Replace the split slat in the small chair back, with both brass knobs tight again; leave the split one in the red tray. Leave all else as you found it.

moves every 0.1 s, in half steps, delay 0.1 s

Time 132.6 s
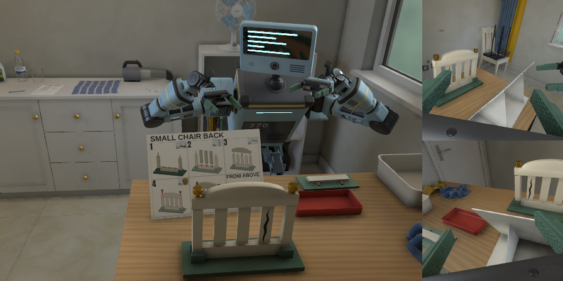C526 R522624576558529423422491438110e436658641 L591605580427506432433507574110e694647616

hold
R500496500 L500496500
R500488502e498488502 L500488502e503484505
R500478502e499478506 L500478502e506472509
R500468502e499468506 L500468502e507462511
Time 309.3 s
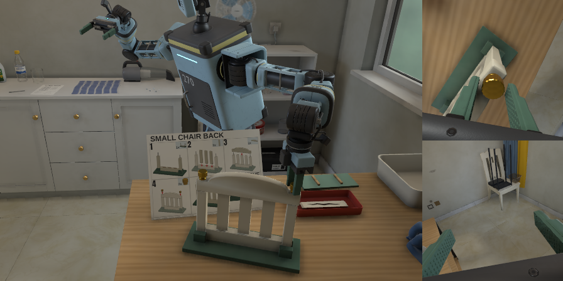C526 R376568642461528413408491538110e396605747 L564641464500600500529500404037e593587536

L490504494498382500500
L486506491498382500500
L485506489498382500500e495506495
L488510491496384501500e497508497
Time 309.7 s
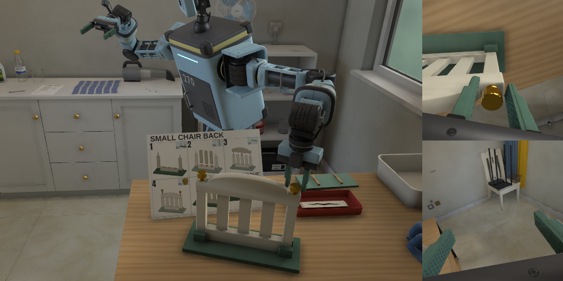C526 R376568643461528412408491538110e396605747 L565640465501600500592499461036e593586537

L490512492496382501500e497502495
L494516491498380500500e497500497
L497514488498382500500e497502497
L504512489498380498500e497502497
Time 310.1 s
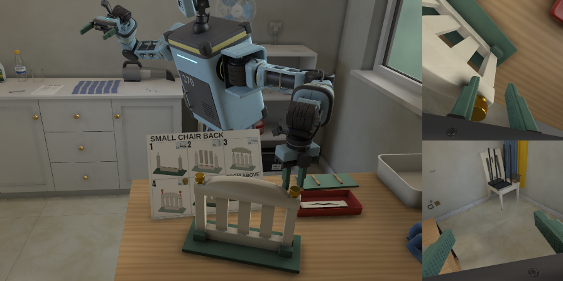C526 R376568643461528413408491538110e396605747 L563640465500600500589500545037e593587536

L508508492500380498500e497500497
L509506494499384496500e497500497
L506506492497410497500
L506506492498444498480
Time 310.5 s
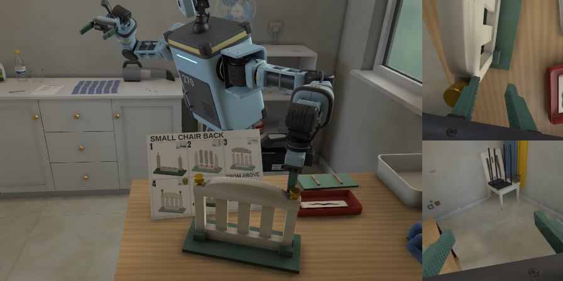C526 R376568643461528412408491538110e396605747 L562640465500600501523499597036e592587536

L505506493498472498500
hold
hold
L502502491500506500500
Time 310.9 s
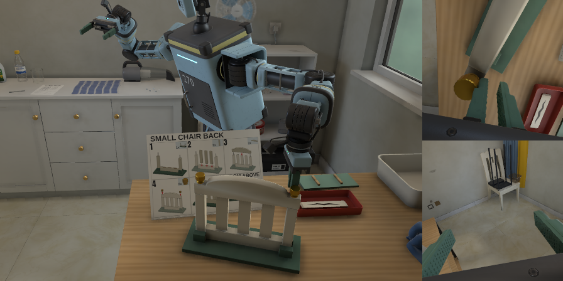C526 R376568642461528413408491538110e396605747 L563641465500600501496499600014e593587536

L502502491500542500500
L502502491498584500500
L498502492498604500500
L494502493500612502500e497506497
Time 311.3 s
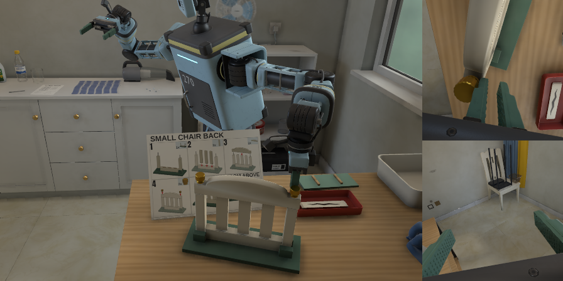C526 R376568642461528412408491538110e396605747 L564641465500600501526499597014e593587536

L490502494500614502500
L492502494500612502500
L496502493500612502500
L498500492500612502500
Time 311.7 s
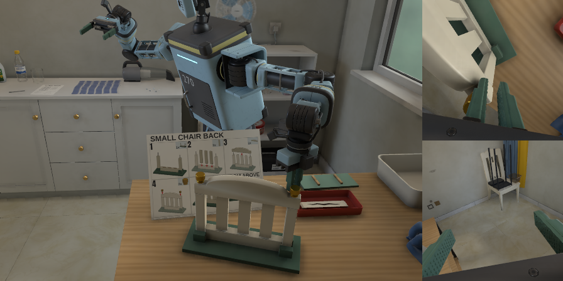C526 R376568642461528413408491538110e396605747 L563641465501600501588499547015e593587536

L496500493498610502500e500506500
L494500493498612502500
L495498495500612502500
L488498494500614502500
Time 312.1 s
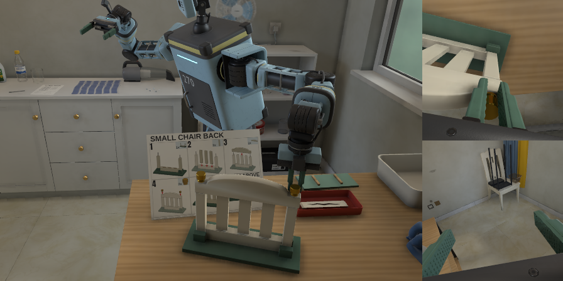C526 R376568642461528413408491538110e395605747 L565642465501600500595499469017e593587536

L484500493499612504500
L484500493501614504500e497506497
L488502494500616502500e497506495
L486504493501614504500e497504497
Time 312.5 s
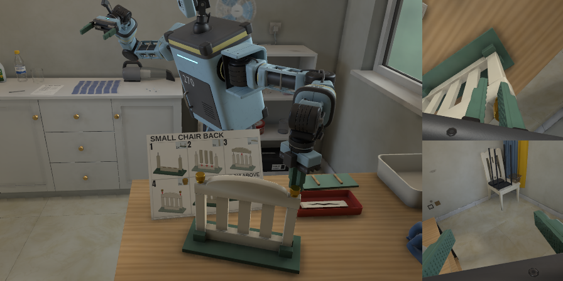C526 R376568642461528412408491538110e396605747 L565641465501600500542500409016e593587536

L490504494500612502500e497504497
L494504493500608502500
L496504493498572502500
L494504493498528502500
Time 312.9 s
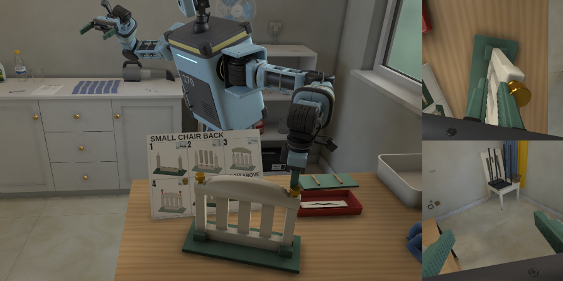C526 R376568643461528413408491538110e396605747 L564641465501600501463501407014e593588536

L492504494
hold
hold
hold
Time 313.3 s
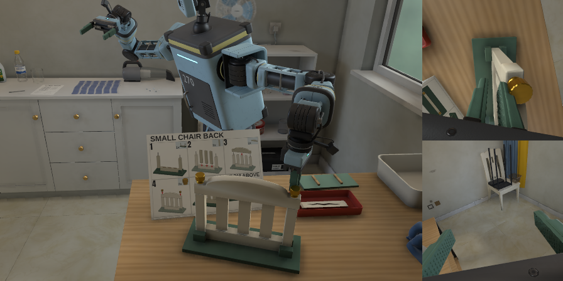C526 R376568642461528413408491538110e396605747 L564641465500600500453501412014e593588536

L493504497
L495504503
L495504507
L498502509
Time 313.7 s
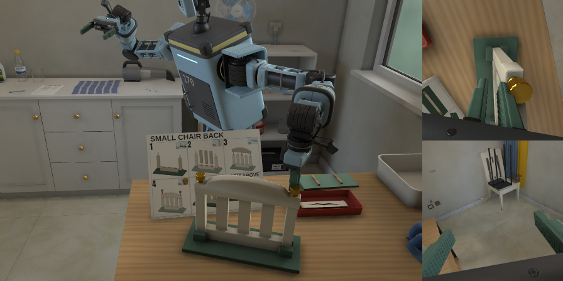C526 R376568642461528413408491538110e396605747 L564641466501600500453501412014e594587537

L497502507500504502500
L497500507
L497498507
L497498507
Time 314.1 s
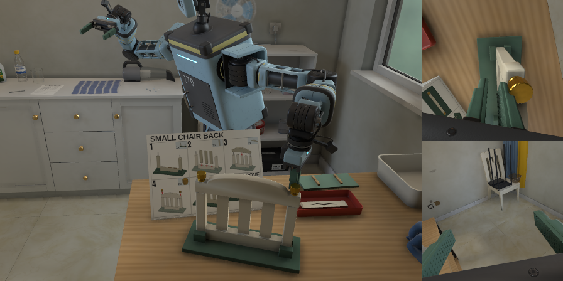C526 R376568642461528413408491538110e396605747 L565642469500600501452501412015e595587539

L497496507
L497496505
L497494503
L497494503
